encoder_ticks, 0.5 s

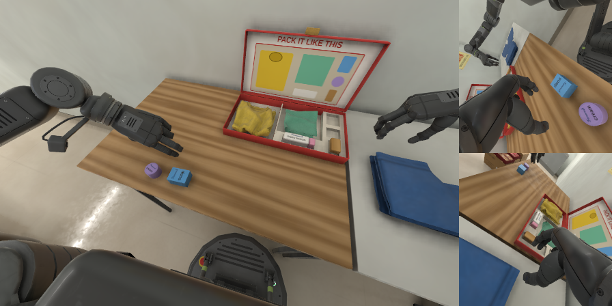R joints 91 62 -66 79 117 -90 -65, 507 -343 128, 1 0 -100, 9 100 0, 59, tips 15 10 125, 24 84 126, 6 84 125, -10 41 66, -21 39 60. L joints 96 91 -79 127 125 -65 -79, 353 275 109, 34 -9 -94, 22 98 -2, 67, tips 15 -6 124, 24 -88 126, 6 -88 125, -10 -41 66, -21 -39 60. Torso joints 188. Base. Camera 144 19 459, 54 16 -83, 24 -97 -4
3084,2755,1292,2944,3381,1019,1310,59,15,10,125,24,84,126,6,84,125,-10,41,66,-21,39,60,3137,3083,1146,3488,3466,1303,1152,67,15,-6,124,24,-88,126,6,-88,125,-10,-41,66,-21,-39,60,188,0,0,2048

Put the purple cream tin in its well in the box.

3085,2756,1293,2945,3381,1018,1311,60,15,10,125,24,84,126,7,84,125,-10,41,65,-22,39,59,3171,3167,1063,3439,3545,1180,844,68,15,-5,124,24,-88,126,6,-87,125,-10,-41,66,-21,-39,59,187,0,0,2048
